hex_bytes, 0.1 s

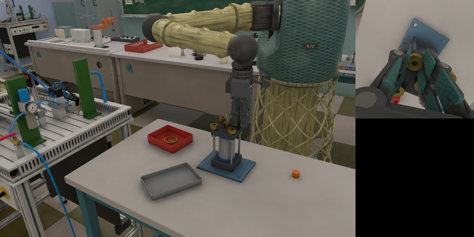R 185 430 885, 0 100 1, -38 0 -93, 22. Base. Camera 607, -2 43 90, 100 5 0

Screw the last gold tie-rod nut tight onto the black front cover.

800800800800800800AB7800800800
